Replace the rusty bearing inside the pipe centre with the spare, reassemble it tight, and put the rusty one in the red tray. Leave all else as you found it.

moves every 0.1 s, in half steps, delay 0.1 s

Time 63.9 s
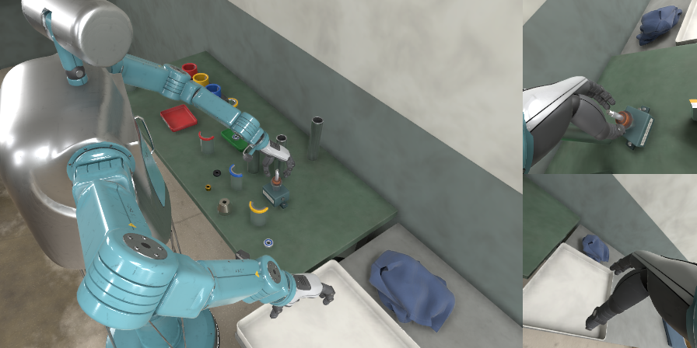C546 R523711356500600500593500536096t515488623i521606624m504606625e461612315 L517753495500600500401500490044t515482624i524424626m507424625e432688531

L500522500
L500514500
hold
hold
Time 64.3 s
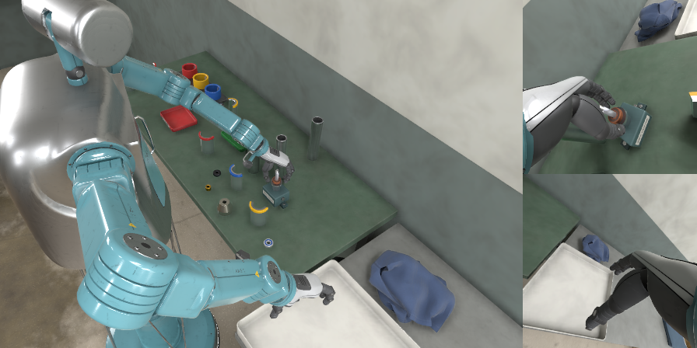C546 R523711356500600500593500536096t515488623i521606624m504606625e461612315 L517758495500600500401500490044t515482624i524424626m507424625e432690529

hold
L500502500t500494500i500506500m500505500
hold
L500502500i500506500m500505500
Lt500495500i500506500m500506500
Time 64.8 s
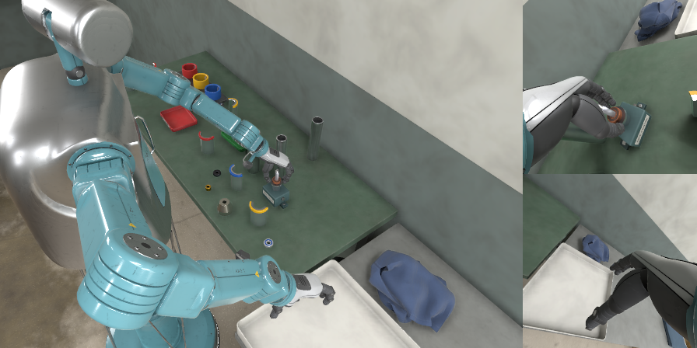C546 R523711356500600500593500536096t515488623i521606624m504606625e461612315 L517759495500600500401500490034t515478624i524429626m507428626e432690529

Lt500496500i500506500m500505500
Lt500496500i500506500m500506500
Lt500499499i500502499m500501499
Lt501487497i499507498m499507497
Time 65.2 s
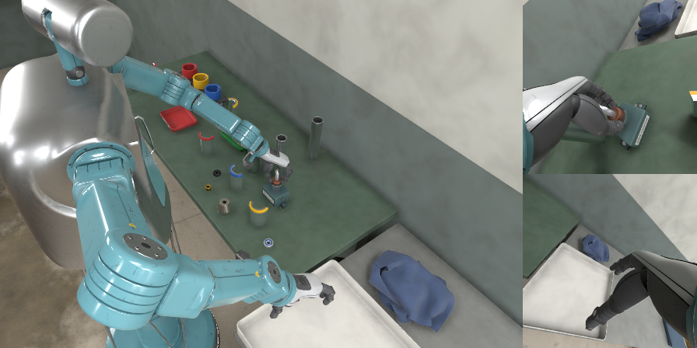C546 R523711356500600500593500536096t515488623i521606624m504606625e461612315 L517759495500600500401500490027t515475625i524433626m507432626e432690529

Lt502474491i498513495m499513494
Lt504466487i498517494m499517493
Lt504468487
Lt505468487i498517494m499519492e504494504
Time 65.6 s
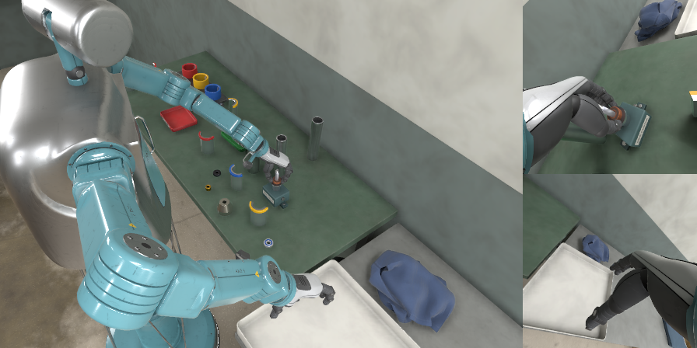C546 R523711356500600500593500536096t515488623i521606624m504606625e461612315 L517759495500600500401500490023t514472624i524435625m506432625e431690529

L499488499
L499474499
L501460499
L501454499i496519493m500511495
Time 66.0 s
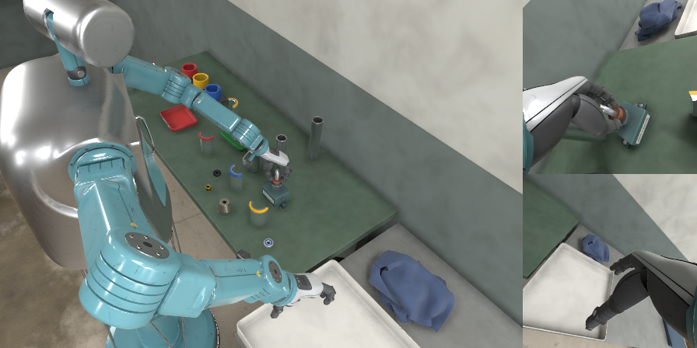C546 R524712357500600500593500536096t515488623i521606624m504606625e461612315 L516757496500600500401500489019t513470623i525435625m505437624e432689530

L499460496500500500500t505473488i496517494m500513494
L506458495t505480491i497514495m500506498
L507456496i497516495
L506454497t507479490m500505499
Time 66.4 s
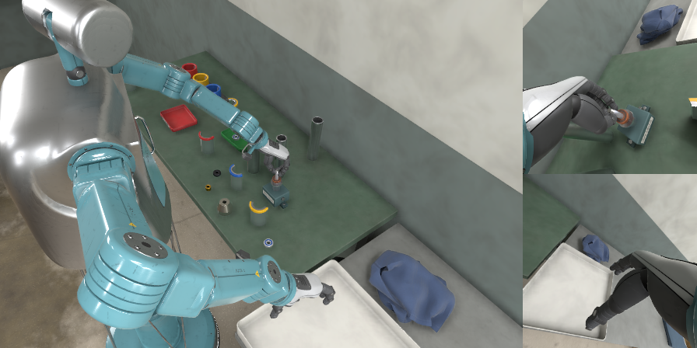C546 R524711357500600500593500536096t515488623i521606624m504606625e461612315 L516749495500600500401500489000t512458620i523442624m505449620e432687533

L504458499t508477489i498514495m500506498
L503458503t507478490i497514495
L483468505500498500500t504481491i498510496m500507498
L460474512500494500500t500509505i501495502m501493505
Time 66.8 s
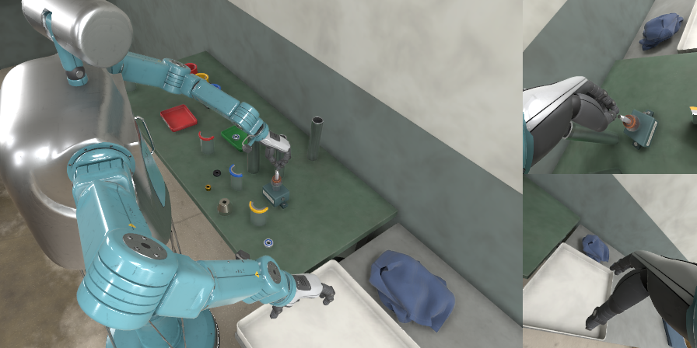C546 R524712356500600500593500536096t515488623i521606624m504606625e461612315 L515740495500600500401500489000t515452619i523448623m505449621e431684536

L450486516500492500500t500507505i501500502m501497504e469494531
L468494510m501499503
Lt500500502i500503500m501502501
Li500503500m500504501
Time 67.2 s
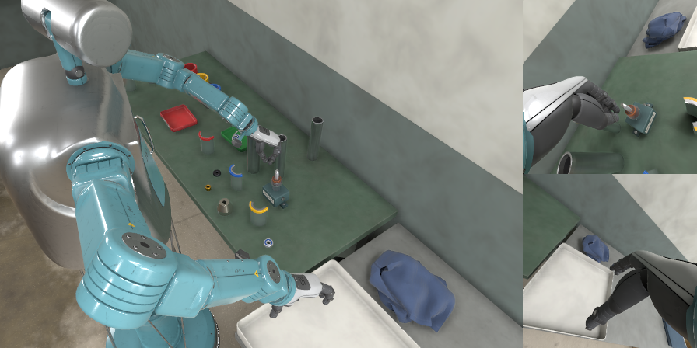C546 R523711357500600500593500536096t515488623i521606624m504606625e461612315 L508738497501600500401501485000t515459624i524448625m506447625e427683540

Lt502488496i498507498m499505498
Lt503475488i496513494m499512493
L504500499t503474487i496513494
L522498494500502500500t502490495i499502498m499500497
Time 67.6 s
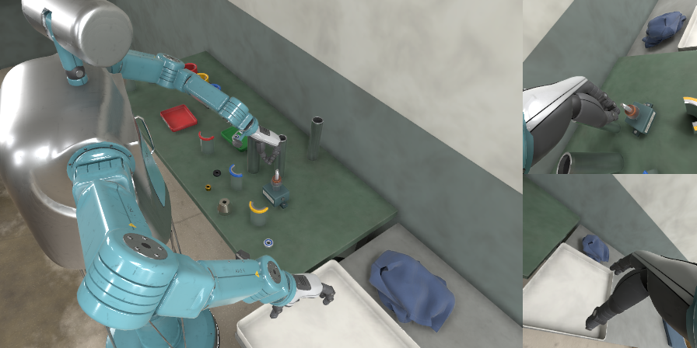C546 R523711357500600500593500536096t515488623i521606624m504606625e461612315 L508738497500600500401500485000t515455623i523450625m508449624e427683540

L536502489500506500500t500515500i503483502m498484501
L540512488500506500500t500528501i502477501m498476502
L532520490500504500500t500528502m500478502
L517516495500502500500i499487499m499487501
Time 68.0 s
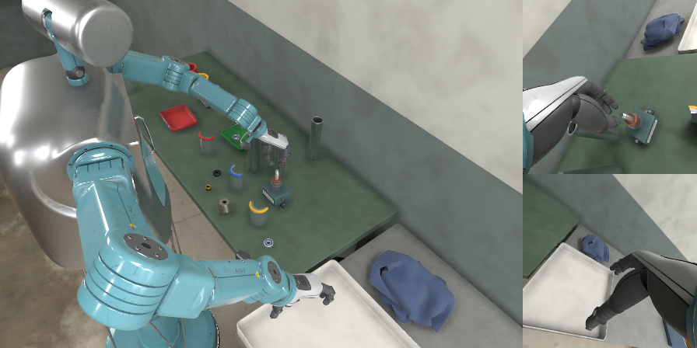C546 R524711356500600500593500536096t515488623i521606624m504606625e461612315 L515740495500600500401500488024t516471624i525432627m507431626e431683537

L504508499
L500504500m500499500
Li500500499
hold
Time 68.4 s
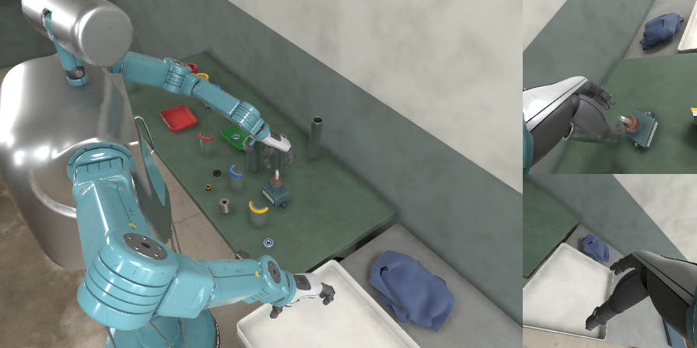C546 R523711356500600500593500536096t515488623i521606624m504606625e461612315 L517742495500600500401500489044t515483624i524425625m506424626e433684535

Lt500499500m500501499
L500504500
L500516500
L500530500
L500536500
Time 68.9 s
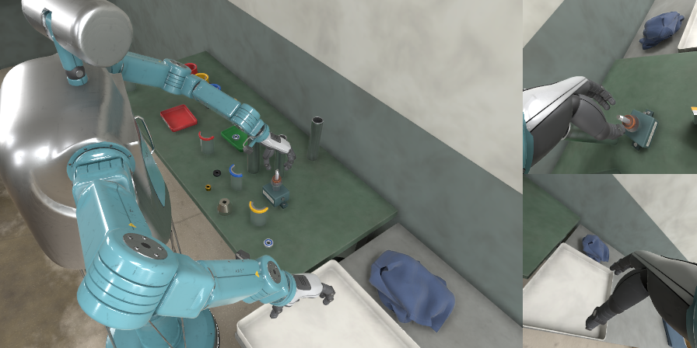C546 R523711356500600500593500536096t515488623i521606624m504606625e461612315 L517744495500600500401500489042t516482624i524425625m506425625e433684534

L500536500
L500534500
L500534500
L500536500
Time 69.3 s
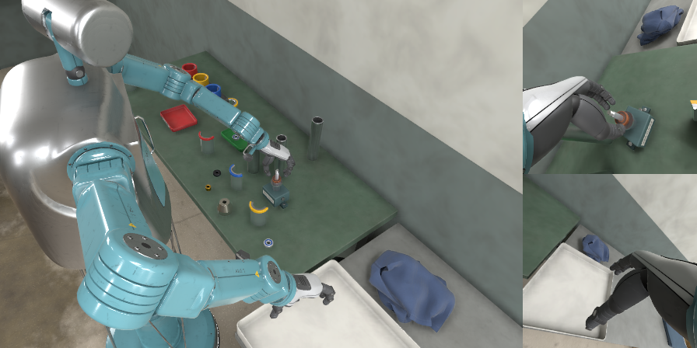C546 R523711356500600500593500536096t515488623i521606624m504606625e461612315 L517752495500600500401500489042t516482624i524425625m506425625e432687532

L500534500
L500522500
L500510500
L500504500
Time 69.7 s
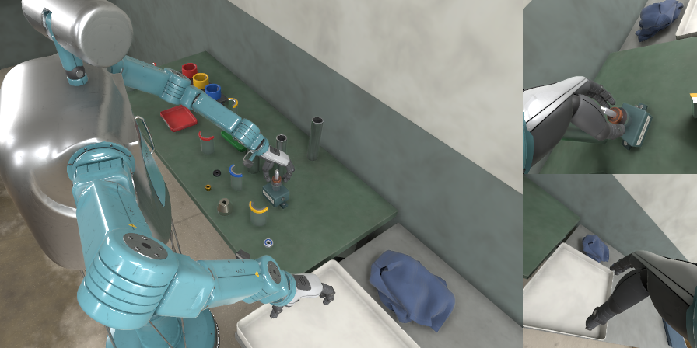C546 R523711356500600500593500536096t515488623i521606624m504606625e461612315 L517758495500600500401500489042t516482624i524425625m506425625e432690529

hold
hold
L499502499502500493500m500501500
L497504500502500487500t499496500i500504500m500504500e487506506
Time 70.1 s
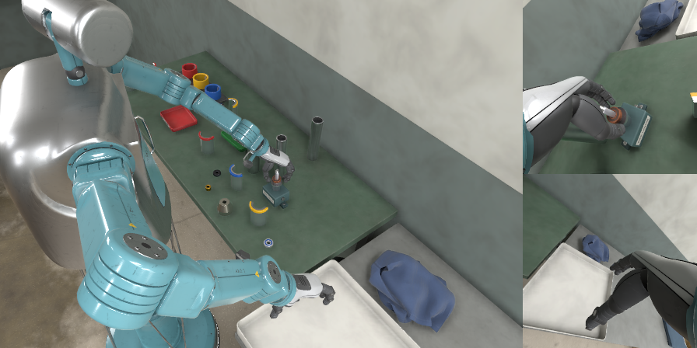C546 R523711356500600500593500536096t515488623i521606624m504606625e461612315 L517758495501600500401501489042t516482624i524425625m506425625e432690529

L497504500
L500500500499500496500t500496500m500504500
Lt500496500i500503500m500504500
Lt500496500i500503500m500504500
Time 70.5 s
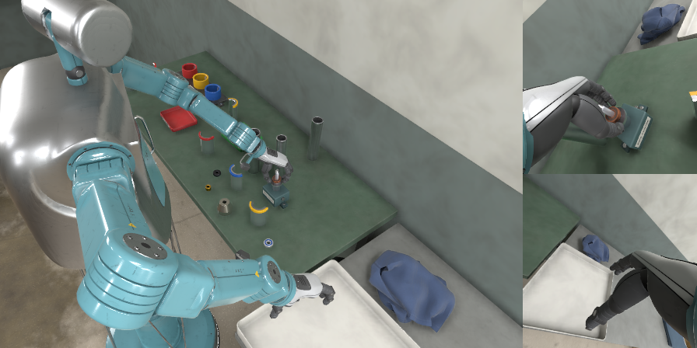C546 R523711356500600500593500536096t515488623i521606624m504606625e461612315 L517759495506600500401506489034t515478624i524428625m506429625e430691530

Lt500496500i500503500m500504500
Lt500496500i500503500m500504500
Lt500496500i500503500m500504500
Lt500501500i500503500m500504500
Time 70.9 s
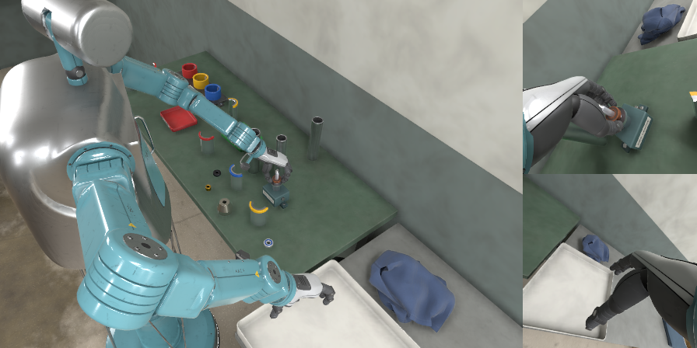C546 R523711356500600500593500536096t515488623i521606624m504606625e461612315 L517758495506600500401506489027t515475624i524432625m506434625e430691530

Li500503501m500499500
L500498500501500501500i500503501m500499500
L500488500501500507500i500504500
L501474499498502513500t500493499i499503499m500504499
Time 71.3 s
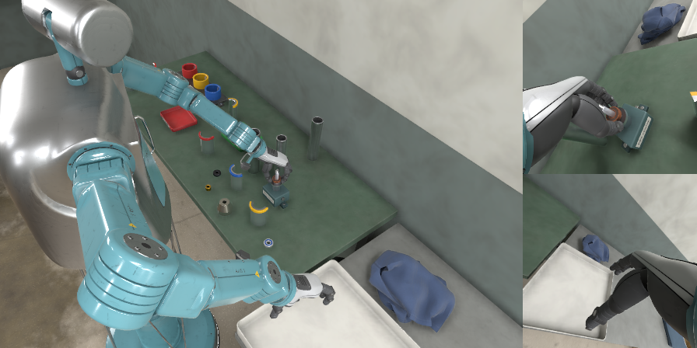C546 R523711356500600500593500536096t515488623i521606624m504606625e461612315 L517758495505600501401505489027t515476624i524434626m506433625e430691530

L503468500498500510500t501483496i498507497m500509497
L501468501t502481495i498507497m500509497
L499468501t502482494i499509497m499509496
L500466500t502483494i499508498m499507497
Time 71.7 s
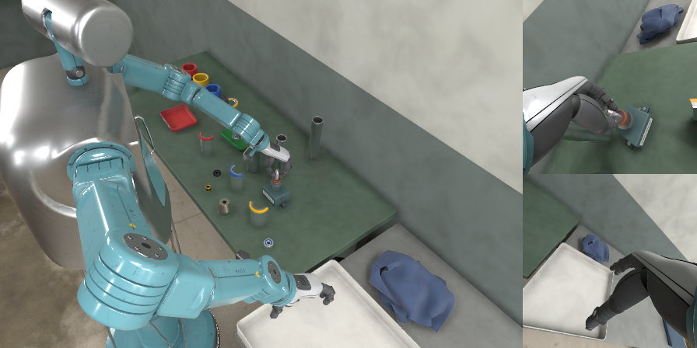C546 R523711356500600500593500536096t515488623i521606624m504606625e461612315 L516752495500600500401500489007t516464622i523441623m506442623e432687531

L504464499t502482493i499508498m499507498
L504464502t502481492i499509497m500506498
L505462503t502479489i499509496m500507497
L501464504t502480489i498509496m500507496
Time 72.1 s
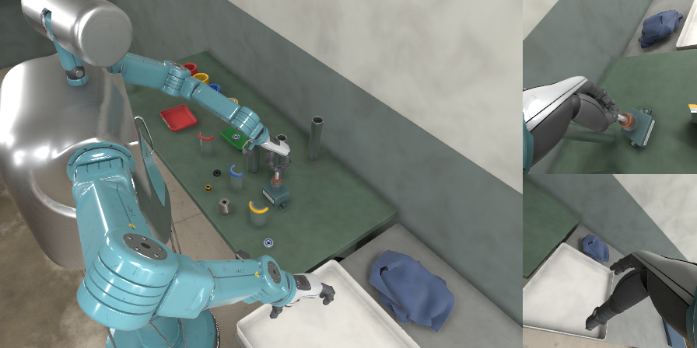C546 R523711356500600500593500536096t515488623i521606624m504606625e461612315 L516745495500600500401500489000t517454619i523446622m505449620e432685533

L481472503500498500500t502481490i497513495m500509497
L463476509500494500500t498513507i501495503m501493506e478490530
L467486508t498509507i502498503m500496506
Lt498506505i502500501m500498504
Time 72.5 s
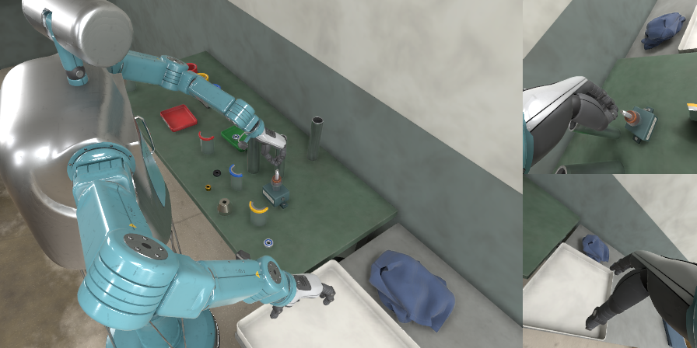C546 R523711356500600500593500536096t515488623i521606624m504606625e461612315 L511738497500600500401500486000t517458623i523442625m507447624e429683539

Lt499499501i500504500m500502501
Lt499500500i500503500m500498500
L509500498t500508500i500495500m500491500
L520502495500502500500t500514500i500488500m500486500
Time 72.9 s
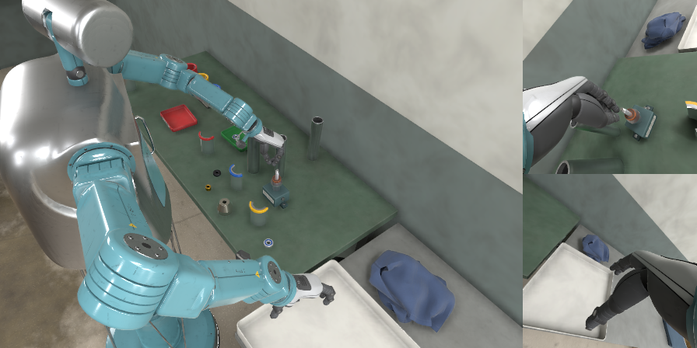C546 R524711356500600500593500536096t515488623i521606624m504606625e461612315 L511739496500600500401500486000t515459624i524445626m507447625e429683539

L527508494500504500500t500518500i500483500m500483500
L526514493500506500500t500517500i500484500m500484500
L517514495
L506510497
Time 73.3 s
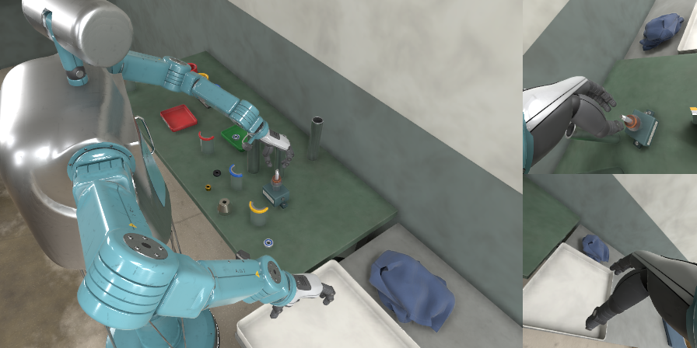C546 R524711356500600500593500536096t515488623i521606624m504606625e461612315 L517741495500600500401500489038t515480624i524426625m507426625e433683535

L500506500
hold
hold
hold
L500516500
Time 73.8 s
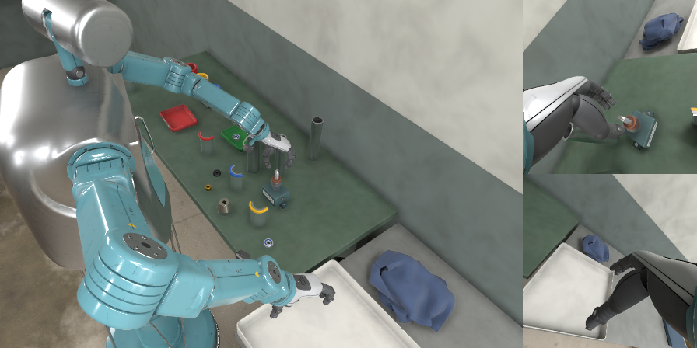C546 R523711356500600500593500536096t515488623i521606624m504606625e461612315 L517742495500600500401500490042t515482624i524425625m507424625e433683535

L500530500
L500536500
L500536500
L500536500
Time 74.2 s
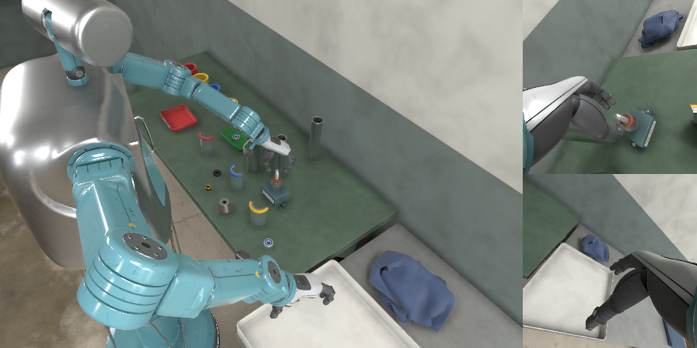C546 R523711356500600500593500536096t515488623i521606624m504606625e461612315 L517747495500600500401500489042t515482624i524425625m507424625e433685533

L500536500
L500534500
L499534499
L500526500
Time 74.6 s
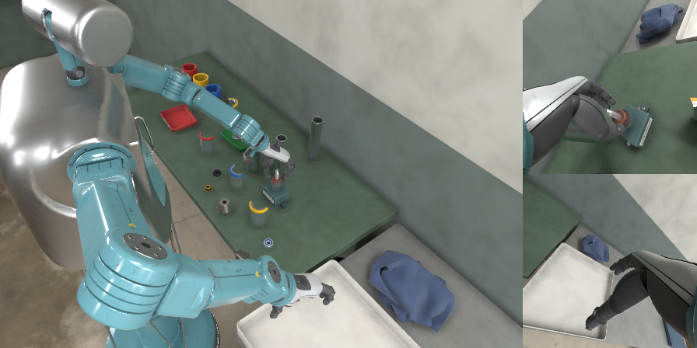C546 R523711356500600500593500536096t515488623i521606624m504606625e461612315 L517754495500600500401500489042t515482624i524425625m507424625e432688531

L500514500
L500504500
hold
hold
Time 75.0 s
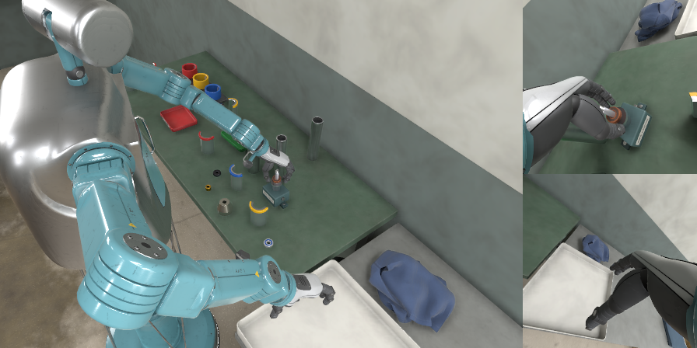C546 R523711356500600500593500536096t515488623i521606624m504606625e461612315 L517758495500600500401500490042t515482624i524425625m507424625e432690529

L499500499507500493500t500494500i500505500m500505500
L499502499513500488500
L497502497i500505500m500505500e496504501
L499500499502500496500t500495500i500505500m500505500e500498503
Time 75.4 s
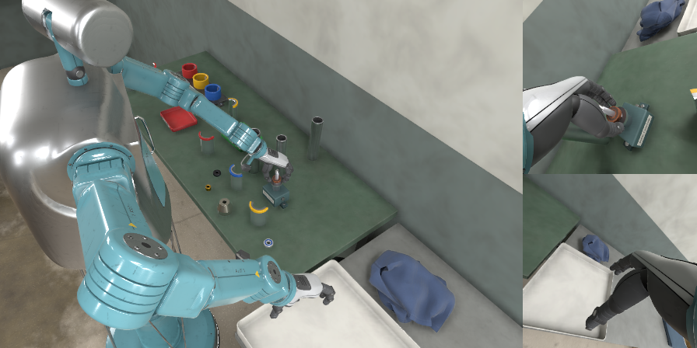C546 R523711356500600500593500536096t515488623i521606624m504606625e461612315 L517758495505600506401506490033t515477624i524429625m507429625e431691529

L501498501t500496500i500505500m500505500
Lt500496500i500505500m500505500
Lt500501500i500505500m500505500
Li500501500m500502500
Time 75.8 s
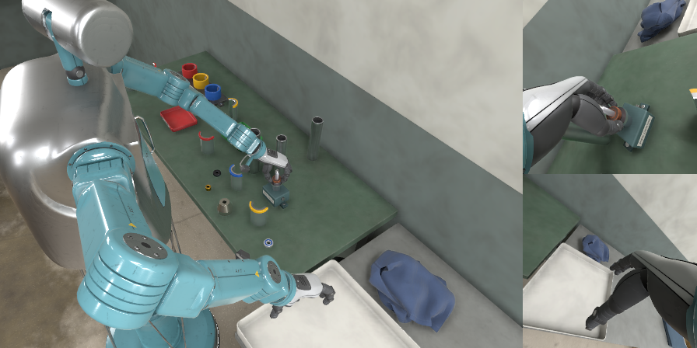C546 R523711356500600500593500536096t515488623i521606624m504606625e461612315 L517758495506600506401507490025t515474625i524434626m507434626e431691529

Lt502479494i498510497m499509496
Lt505459482i497519493m499517491
Lt507448469i496526488m498524486
Lt507450470i496526488m499524487
L503498500496500504500t507450470i495527488m498525487
